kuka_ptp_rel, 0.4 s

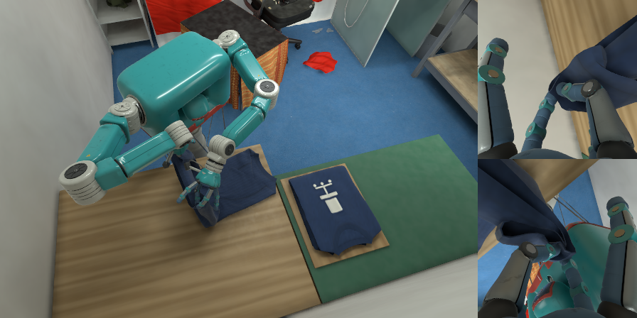R joints 98 74 -74 139 -44 83 103, 202 -203 255, -43 7 -90, -83 35 43, 0, tips 0 -4 121, 75 0 122, 0 7 125, -76 0 122. L joints 95 2 -70 71 -113 35 -105, 437 -300 258, 24 -83 -51, -84 9 -54, 0, tips 0 8 120, 75 0 122, 0 -5 125, -75 0 122. Torso joints 413. Base. Camera 760 -451 1132, -34 37 -86, 74 67 0

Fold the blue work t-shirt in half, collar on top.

R: PTP_REL {A1 -0.07, A2 -4.86, A3 -0.82, A4 -1.05, A5 -3.99, A6 -3.52, A7 3.11}
L: PTP_REL {A1 0.98, A2 1.50, A3 0.02, A4 -1.05, A5 8.36, A6 4.57, A7 -6.49}
